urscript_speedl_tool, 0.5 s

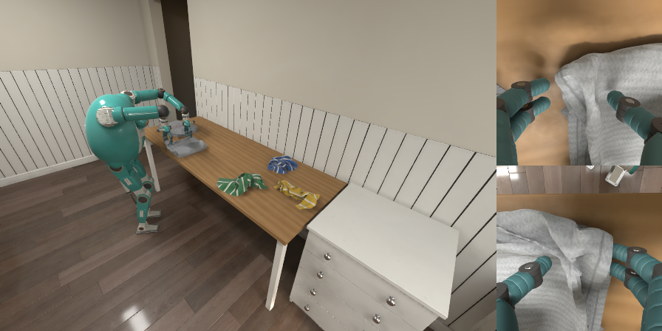R -666 815 1681, 11 99 -10, -73 14 66, 62, tips 0 -39 145, 12 39 146, -12 40 146. L -528 822 1847, 12 98 -15, 60 -20 -77, 63, tips 0 40 145, 12 -40 146, -12 -40 147. Base. Camera 1666, 2 52 85, 100 -5 0

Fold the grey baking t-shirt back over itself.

speedl(in_tool([0.000, 0.000, 0.000, 0.00, 0.00, 0.00]), a=5) # right
rq_move(125) # right
set_thumb([0.000, -0.006, 0.000]) # right
set_index([0.000, 0.004, 0.000]) # right
set_middle([0.000, 0.002, 0.000]) # right
speedl(in_tool([0.012, -0.004, 0.025, -0.01, 0.00, 0.01]), a=5) # left
rq_move(125) # left
set_thumb([0.000, 0.007, 0.000]) # left
set_index([0.000, -0.003, 0.001]) # left
set_middle([0.000, -0.005, -0.001]) # left
set_base([0.000, 0.000, 0.000])
